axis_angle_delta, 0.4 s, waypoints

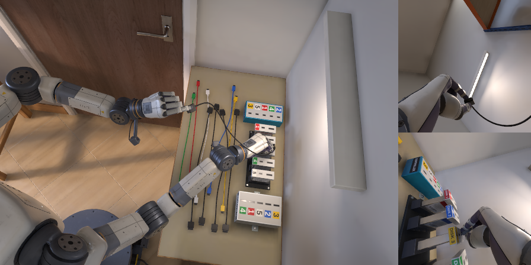R 716 -544 918, 29 -69 -67, 89 -7 46, 0, tips 1 51 119, 17 57 127, 6 46 62, -10 43 56, -22 42 51. L 593 -252 1169, 67 -73 -13, 26 39 -88, 0, tips 15 -36 124, 16 -57 126, 7 -44 65, -10 -42 58, -21 -41 52. Base. Camera 207 -480 2000, 37 17 -91, 50 -86 4

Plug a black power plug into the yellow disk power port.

right position: -0.5 -1.0 -1.9; rotation: 0.43 0.87 -0.24 1.9; thumb: 1.8 3.0 -1.8; index: 0.9 -4.6 -2.8; middle: 0.0 -0.1 0.1; ring: 0.0 0.0 0.0; little: 0.0 0.0 0.0
left position: 0.0 0.0 -0.1; thumb: 0.1 -0.7 -0.2; index: 0.1 0.6 -0.2; middle: 0.0 0.1 0.3; ring: 0.0 0.1 0.3; little: 0.0 0.1 0.3
base: 0.0 0.0 0.0
